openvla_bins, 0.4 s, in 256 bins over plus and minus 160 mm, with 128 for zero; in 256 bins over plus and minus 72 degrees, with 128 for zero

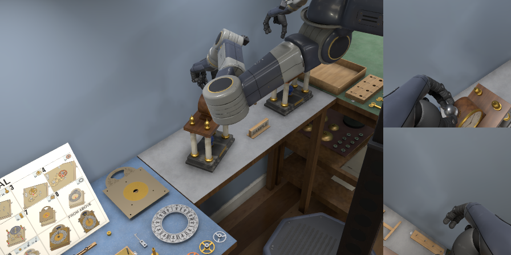R 345 -392 1630, 6 77 63, -68 -43 59, 56, tips 15 11 125, 24 82 125, 6 82 125, -10 40 66, -22 39 59. L 56 -141 1359, 7 78 63, 68 42 -60, 16, tips 16 -31 124, 24 -62 126, 6 -61 126, -10 -40 65, -22 -39 59. Base. Camera 1889, -7 -77 -63

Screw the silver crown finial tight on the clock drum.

128 128 128 128 128 128 151 128 128 128 128 128 128 128 128 128 128 128 128 128 128 128 127 128 128 132 172 164 1 128 126 127 128 130 128 128 129 127 128 128 126 129 128 126 128 128 128
